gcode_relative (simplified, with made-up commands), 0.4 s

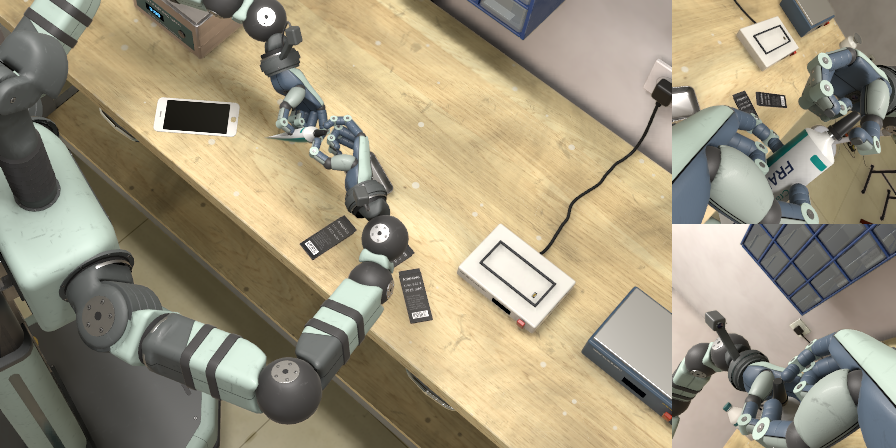R 468 -123 322, -48 87 7, 88 48 2, 11, tips 14 23 90, 14 56 92, 6 36 62, -8 34 56. L 451 -101 280, -61 -77 -16, -66 39 65, 19, tips 13 -17 91, 15 -58 92, 5 -38 53, -8 -36 46. Camera -31 -900 1794, 26 38 -89, 85 -52 3

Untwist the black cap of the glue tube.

T1 G91 G1 X0.2 Y0.4 Z-2.0 A-3.0 B5.8 C-6.7 S10.8
T2 G91 G1 X0.6 Y-0.5 Z-0.6 A2.2 B-5.7 C6.6 S3.5
